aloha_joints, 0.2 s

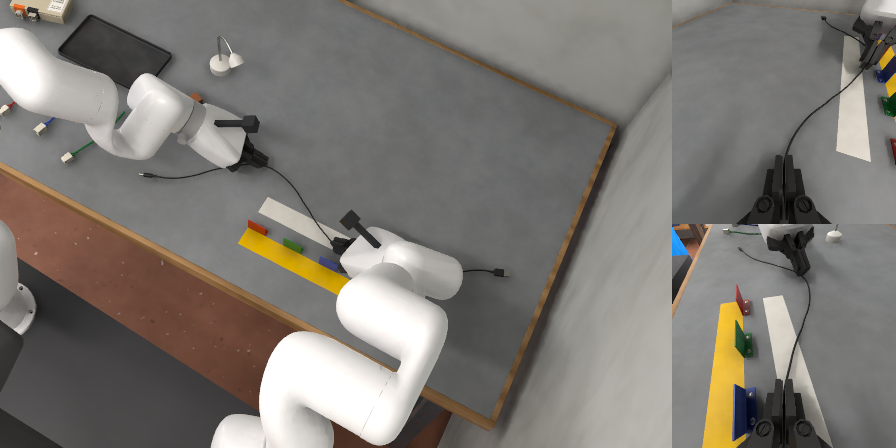R joints 22 9 -20 136 72 55 -134, 495 -177 855, 12 74 -66, 99 -15 0, 2. L joints 3 19 16 125 89 32 -128, 568 78 853, 30 -72 -63, -92 -38 0, 2. Camera -63 -373 2161, 41 16 -90, 51 -85 8
[0.058, 0.323, 0.274, 2.174, 1.545, 0.562, -2.238, 0.02, 0.379, 0.155, -0.355, 2.368, 1.254, 0.952, -2.342, 0.02]

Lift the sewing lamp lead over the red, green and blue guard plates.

[0.053, 0.262, 0.265, 2.186, 1.442, 0.607, -2.149, 0.00, 0.366, 0.131, -0.368, 2.320, 1.133, 1.038, -2.297, 0.00]
